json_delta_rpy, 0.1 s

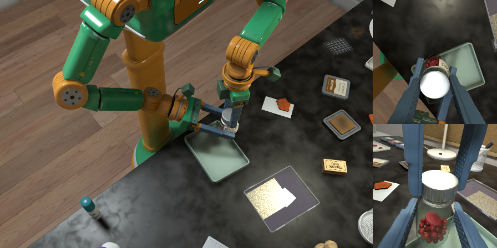R 341 -80 85, 81 51 -30, 54 -84 1, 52. L 335 -84 136, 0 0 -100, 81 -59 0, 43. Camera 567 -512 843, -36 40 -85, 74 67 0

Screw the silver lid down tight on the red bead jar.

{"right": {"grip": 0.48}, "left": {"rotation": {"roll": 0.0, "pitch": 0.0, "yaw": -11.0}, "grip": 0.39}}
